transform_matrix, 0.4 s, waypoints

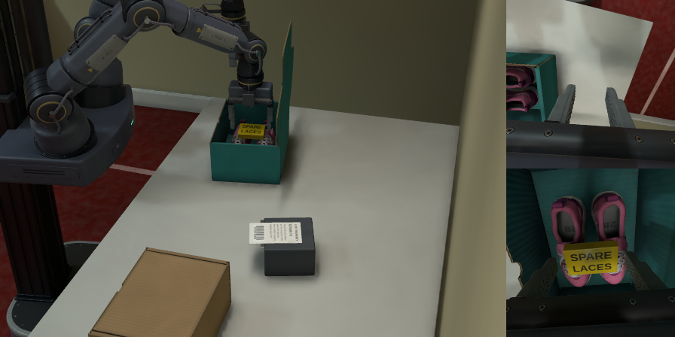R 536 -18 108, -1 0 -100, 100 -1 -1, 89. L 459 211 197, 0 0 -100, 4 100 0, 40. Base. Camera 776 -1742 1046, -12 84 -53, 99 13 -2
right matrix: 0.012 1.000 -0.006 0.536 1.000 -0.012 0.003 -0.018 0.002 -0.006 -1.000 0.108; gripper: 0.089
left matrix: -0.999 0.041 -0.004 0.459 0.041 0.999 -0.004 0.211 0.003 -0.004 -1.000 0.197; gripper: 0.040
base: 0.000 0.000 0.000

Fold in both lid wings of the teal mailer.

right matrix: -0.383 0.924 -0.006 0.521 0.923 0.383 -0.024 -0.065 -0.020 -0.015 -1.000 0.180
left matrix: -0.714 0.700 -0.021 0.549 0.700 0.713 -0.049 0.229 -0.019 -0.050 -0.999 0.228
